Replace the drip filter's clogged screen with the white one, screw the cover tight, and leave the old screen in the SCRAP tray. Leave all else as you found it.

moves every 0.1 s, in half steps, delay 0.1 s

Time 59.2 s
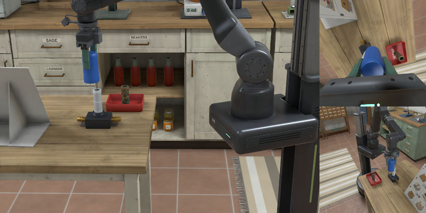C523 R436650695500600500527500596053e518549677

R520536465499490498500
R508562485
R503576497
R503580503
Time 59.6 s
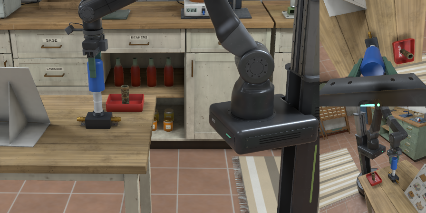C523 R441656686500600500519500598053e519548673

R503574503
R503556503
R503536503
R503516503
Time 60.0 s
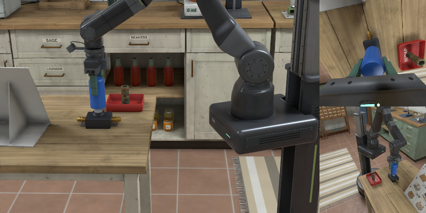C523 R441671686500600500519500598053e512553673

hold
hold
R500502503
hold
R501506504
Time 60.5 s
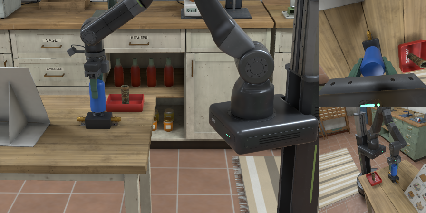C523 R441673686500600500519500598053e511554673

R501508504
R501514504
R501518502
R501516502
